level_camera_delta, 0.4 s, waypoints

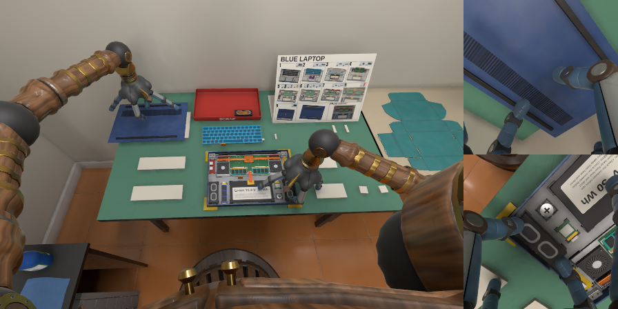R 227 780 334, -11 99 -4, -4 4 100, 72, tips 0 -45 178, 117 0 177, 0 46 178, -115 0 177. L -397 738 690, -1 100 0, 3 0 -100, 54, tips 0 37 179, 146 0 157, 0 -37 178, -146 0 157. Base. Head -10 58. Camera 816, 0 85 53, 100 0 0

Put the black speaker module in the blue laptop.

R501503500496500500485t500520492i500500500m500472489r499500499 L500500500500500500501t500500500i500500501m500500500r500500500 B500500500
